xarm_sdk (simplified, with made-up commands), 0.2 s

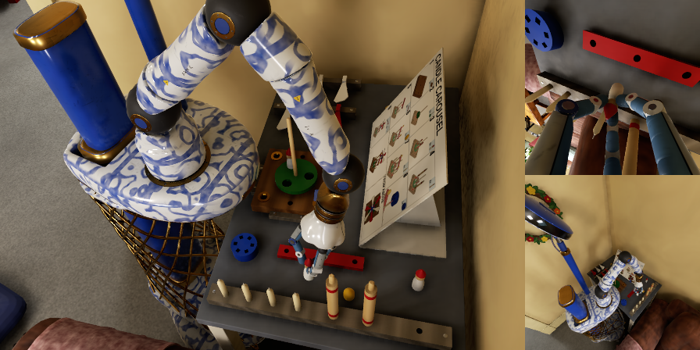R 430 -48 859, -17 -30 -94, 98 1 -18, 15, tips 0 -16 146, 12 7 146, -14 8 146. Base. Camera 685 -429 1694, -43 49 -75, 84 52 -14
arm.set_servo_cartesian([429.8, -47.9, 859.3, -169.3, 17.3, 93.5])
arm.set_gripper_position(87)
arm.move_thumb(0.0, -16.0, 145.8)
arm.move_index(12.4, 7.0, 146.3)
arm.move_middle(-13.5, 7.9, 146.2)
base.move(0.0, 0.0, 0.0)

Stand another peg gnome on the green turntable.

arm.set_servo_cartesian([413.5, -12.6, 866.1, -169.3, 17.3, 93.6])
arm.set_gripper_position(1)
arm.move_thumb(0.0, -6.5, 141.1)
arm.move_index(-0.7, -0.2, 138.4)
arm.move_middle(-0.4, 0.2, 138.9)
base.move(0.1, 0.0, 0.0)
